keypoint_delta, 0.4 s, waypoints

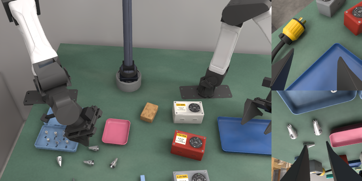R -145 720 465, 53 84 -11, 19 1 98, 32. L 366 669 483, -49 55 -68, -56 40 73, 75. Camera 1579, 1 73 68, 100 -1 0

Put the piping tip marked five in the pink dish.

R507533498503500503501499503
